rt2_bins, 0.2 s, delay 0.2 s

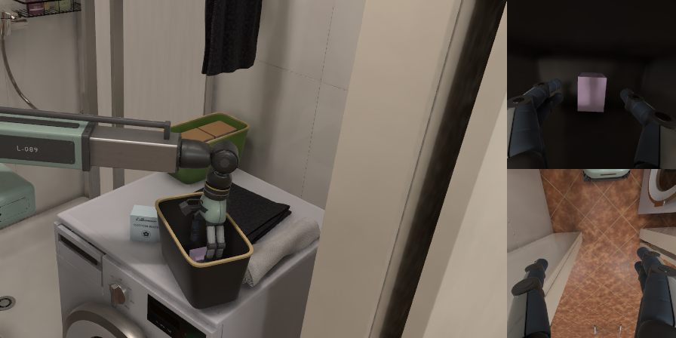R 682 -169 232, 0 0 -100, 0 100 0, 126, tips 0 -75 146, 12 74 147, -12 74 147. L 480 520 81, -6 -14 -99, -91 42 0, 86, tips 0 52 146, 12 -51 147, -12 -51 147. Camera 1190 -310 895, -51 72 -47, 78 62 10

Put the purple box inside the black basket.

0 128 128 128 128 128 128 0 128 128 128 128 128 128 128 128 128 128 129 162 128 128 128 73 128 128 128 128 128 128 128 128 128
